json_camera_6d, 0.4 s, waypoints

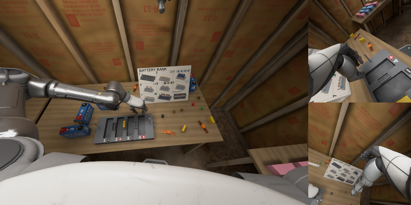R 20 -310 314, 0 57 82, 9 -82 57, 104, tips 9 -10 133, 25 112 135, 7 113 135, -11 113 131. L -98 68 687, 0 57 82, -100 -2 2, 26, tips 15 -30 134, 26 -72 136, 7 -72 135, -11 -43 71. Base. Head 5 55. Camera 758, 0 -57 -82
{"right": {"position": [0.020, -0.310, 0.314], "rotation": [-0.996, -0.075, 0.055, 0.093, -0.817, 0.569], "gripper": 0.104, "thumb": [0.009, -0.010, 0.133], "index": [0.025, 0.112, 0.135], "middle": [0.007, 0.113, 0.135], "ring": [-0.011, 0.113, 0.131]}, "left": {"position": [-0.098, 0.068, 0.687], "rotation": [-0.030, 0.820, -0.571, -1.000, -0.024, 0.018], "gripper": 0.026, "thumb": [0.015, -0.030, 0.134], "index": [0.026, -0.072, 0.136], "middle": [0.007, -0.072, 0.135], "ring": [-0.011, -0.043, 0.071]}, "base": [0.000, 0.000, 0.000], "head": [0.093, 0.961]}

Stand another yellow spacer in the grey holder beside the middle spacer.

{"right": {"position": [0.020, -0.309, 0.313], "rotation": [-0.996, -0.075, 0.054, 0.093, -0.818, 0.568], "gripper": 0.104, "thumb": [0.009, -0.010, 0.133], "index": [0.025, 0.112, 0.135], "middle": [0.007, 0.113, 0.135], "ring": [-0.011, 0.113, 0.131]}, "left": {"position": [0.047, 0.079, 0.715], "rotation": [-0.264, 0.796, -0.544, -0.965, -0.215, 0.153], "gripper": 0.026, "thumb": [0.015, -0.030, 0.134], "index": [0.026, -0.072, 0.135], "middle": [0.007, -0.072, 0.135], "ring": [-0.011, -0.043, 0.071]}, "base": [0.000, 0.000, 0.000], "head": [0.095, 0.961]}
